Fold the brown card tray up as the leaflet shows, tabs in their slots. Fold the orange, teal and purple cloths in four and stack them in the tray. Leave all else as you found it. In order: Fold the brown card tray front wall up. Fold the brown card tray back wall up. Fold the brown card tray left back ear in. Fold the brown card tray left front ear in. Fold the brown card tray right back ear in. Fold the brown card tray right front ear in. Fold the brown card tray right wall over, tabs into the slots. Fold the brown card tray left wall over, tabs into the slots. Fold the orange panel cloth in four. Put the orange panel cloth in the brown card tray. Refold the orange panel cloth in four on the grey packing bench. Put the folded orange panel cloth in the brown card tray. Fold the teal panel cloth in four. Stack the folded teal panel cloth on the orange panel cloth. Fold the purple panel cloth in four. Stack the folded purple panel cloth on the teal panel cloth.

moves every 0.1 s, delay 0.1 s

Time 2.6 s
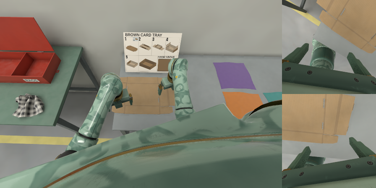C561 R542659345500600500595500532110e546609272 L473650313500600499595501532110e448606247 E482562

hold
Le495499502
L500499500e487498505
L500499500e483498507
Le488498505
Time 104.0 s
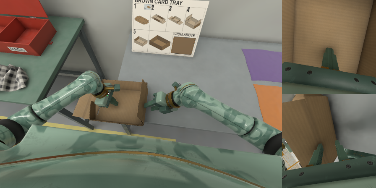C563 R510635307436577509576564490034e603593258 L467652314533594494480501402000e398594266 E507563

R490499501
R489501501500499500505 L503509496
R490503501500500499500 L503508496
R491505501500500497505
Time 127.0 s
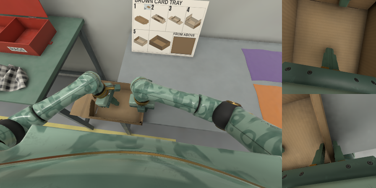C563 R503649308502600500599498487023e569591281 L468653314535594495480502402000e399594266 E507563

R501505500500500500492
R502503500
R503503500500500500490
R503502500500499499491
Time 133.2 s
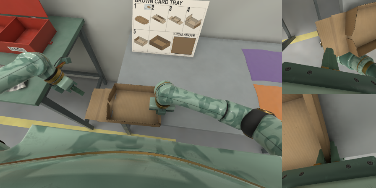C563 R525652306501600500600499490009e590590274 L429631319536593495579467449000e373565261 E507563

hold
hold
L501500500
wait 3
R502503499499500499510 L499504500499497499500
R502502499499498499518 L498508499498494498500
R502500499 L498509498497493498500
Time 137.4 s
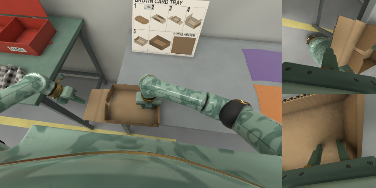C563 R510650312501600499600499494039e575590281 L424650315550587498586450496000e375571255 E507563

R500504500
R500506499
R501506499
R501508499
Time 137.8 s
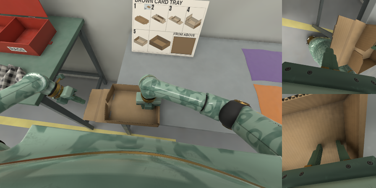C563 R510651312501600500600499494039e575590281 L424650315550587498586450496000e375572255 E507563

R501509499
hold
hold
R501509499
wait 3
L497503500
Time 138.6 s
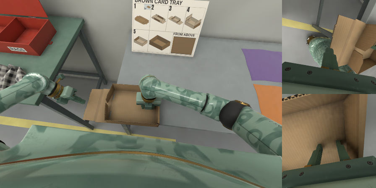C563 R510651312500600500600500494039e575590281 L424650315550587498586450496000e375572255 E507563

L495505500
L497508501500499500500
L500511501
L502514501
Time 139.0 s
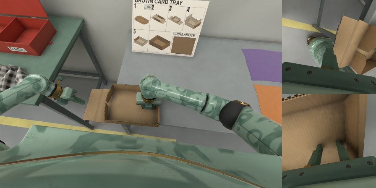C563 R510651312500600500600500494039e575590281 L422653315550587498586450496000e375573255 E507563

L505514501
L507512500
L508508500
L507500500
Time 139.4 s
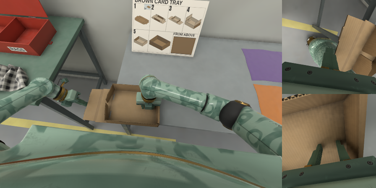C563 R510651312500600500600500494039e575590281 L425658315550586498586450496000e378577255 E507563

L505493500
L503489500
L505487500
L507485500499500498500
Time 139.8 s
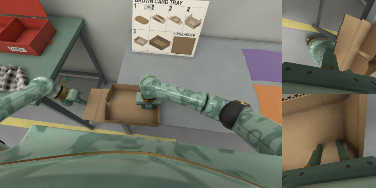C563 R510651312500600500600500494039e575590281 L426655315550587498587450496000e378576255 E507563

L508485500499500497500
L510485500500500496500
L511484500500500495500
L512484500499500495500
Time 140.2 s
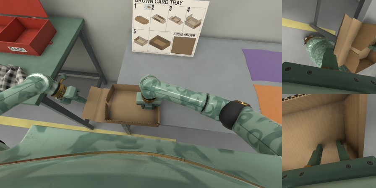C563 R510651312500600500600500494039e575590281 L429648315553585498585447496000e375572255 E507563

L513485500499500495500
L515486500500500494500
L516488500500500494500
L517492500499500495500
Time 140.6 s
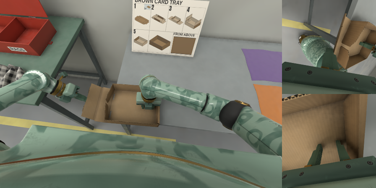C563 R510651312500600500600500494039e575590281 L433642315559581498581441496000e374570255 E507563

L518495500499500495500e505509498
L513497500
L506499500500500498500
hold
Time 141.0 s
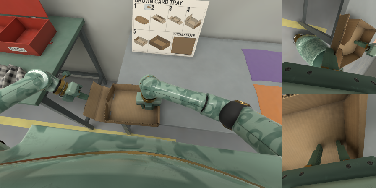C563 R510651312500600500600500494039e575590281 L438640315562578497578438496000e375572255 E507563

hold
L502498500500500499514
L500494500500500500522
L501491500
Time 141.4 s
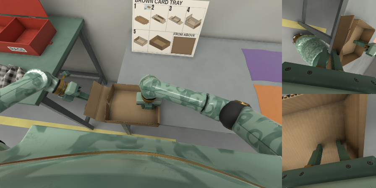C563 R510651312500600500600500494039e575590281 L438639315563578497578437496021e375572255 E507563

L502489500500500501509
L504486500500500503500
L506485500500500504508
L509485501500500504500
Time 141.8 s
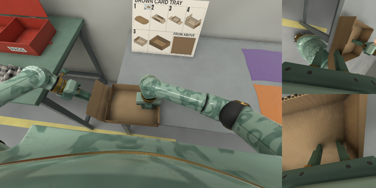C563 R510651312500600500600500494039e575590281 L439634314560580497580440496038e373568256 E507563

L512486501500500504507
L516489500500500504500
L518492500500500504506
L519495500500500504500
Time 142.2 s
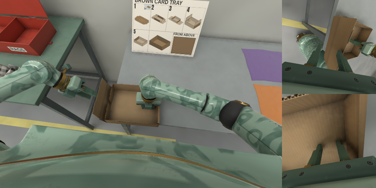C563 R510651312500600500600500494039e575590281 L445629314554584498584446496050e373567259 E507563

L520498500500500504503
L521502499
L520505499500500500503
L518508500
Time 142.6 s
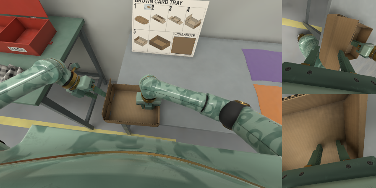C563 R510651312500600500600500494039e575590281 L454628314550587498587450496056e376572263 E507563

L517511500
L514513500
L511514500500500500504
L507513500
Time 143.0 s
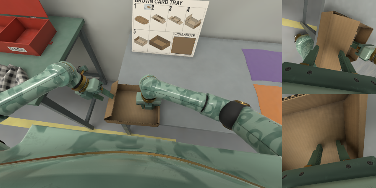C563 R510651312500600500600500494039e575590281 L460633314550586498586450496060e381578265 E507563

L505511500
L502508500
hold
hold
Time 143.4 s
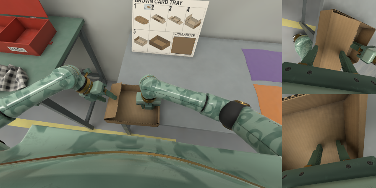C563 R510651312500600500600500494039e575590281 L463636314551586498586449496061e384581264 E507563

hold
L499503501500500502500
L500505501
L501507501500500503497
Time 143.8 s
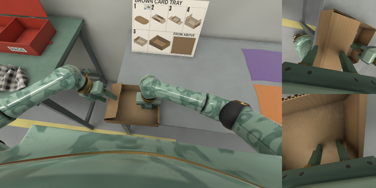C563 R510651312500600500600500494039e575590281 L463636314550587498586450496061e384581265 E507563

L500508501500500504500
L500508501500500504500
L500507501500500504496e506506500
L500507501500500505500
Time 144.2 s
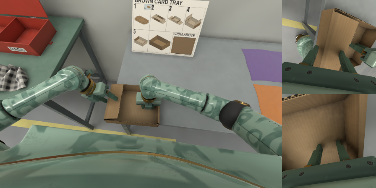C563 R510651312500600500600500494039e575590281 L463639314547588498588453496055e385583265 E507563

L499508501500500506496
L499508501500500507500
R501510499 L499507501501500508500
L500507501501500508496
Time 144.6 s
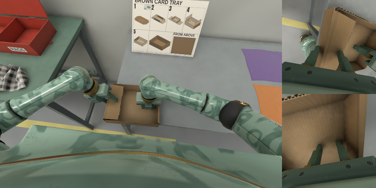C563 R510652312500600500600500494039e575590281 L463642314539592498592461496051e388585267 E507563

L500507501500500508500
L499508501500500508496
L499509501500500508500
L498509501500500509496
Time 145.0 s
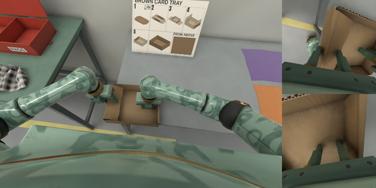C563 R510652313500600500600500494039e575590281 L463644314528596499596472496044e391587270 E507563

L498508501500500509500
L498508501500500509500
L498508501500500509494
L498508500500500509500
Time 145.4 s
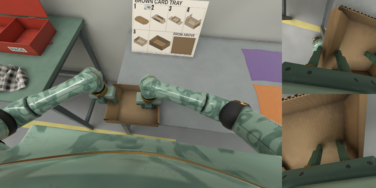C563 R510652313500600500600500494039e575590281 L463647314515599499599485495035e395589273 E507563

L496508500500500509494
L496508500500500509500
L497507501500500508500
L497505501
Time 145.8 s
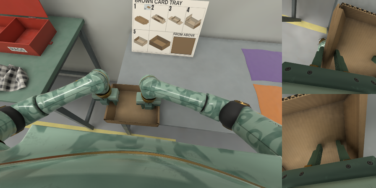C563 R510652313500600500600500494039e575590281 L462649314503600500600497495029e399590275 E507563

hold
hold
hold
L498503500500500501495
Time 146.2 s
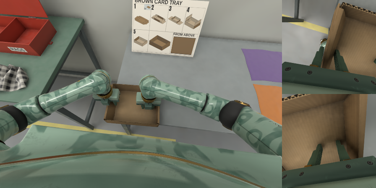C563 R510652313500600500600500494039e575590281 L462650314501600500600499495030e400591276 E507563

L496504500500500501491
L496504500
L494504501499499501490
hold
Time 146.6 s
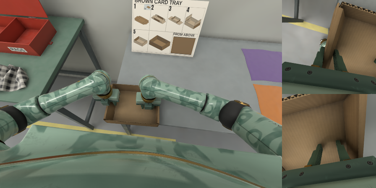C563 R509652313500600500600500494039e574590281 L461650314501600500600499495025e400591276 E507563

L493504501500500501490
L492504501
hold
R500500501500500500500 L500500501500500500500
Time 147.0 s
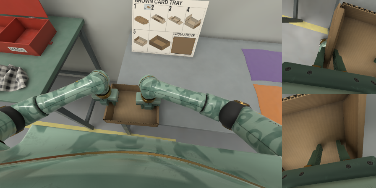C563 R509652312500600500600500494039e575590281 L461650314502600500600498495023e399590275 E507563

L501501501500500500490
hold
hold
hold
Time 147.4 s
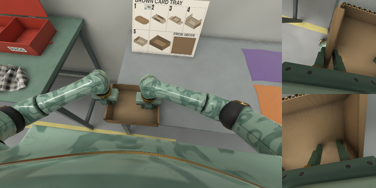C563 R509651312500600500600500494039e575590281 L461650314503600500600497495022e399590275 E507563

hold
L499501499499499500500
L499501499499499498500
L499501499499499496500
L499501499499499496490
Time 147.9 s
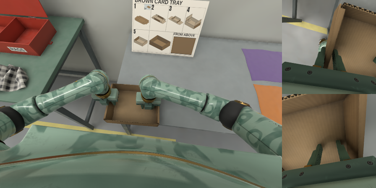C563 R509652312500600500600500494039e575590281 L461650314504600500600496495020e398590274 E507563

L498500500499499495491
L498500500499499494491
L499500500499500495492
L499500500500500497493
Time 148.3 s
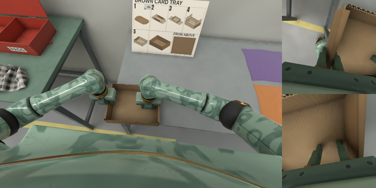C563 R509651312500600500600500494039e575590281 L461650314512599499599488496015e395589272 E507563

L499500500500500498493
L499500500500500498493
hold
hold
hold
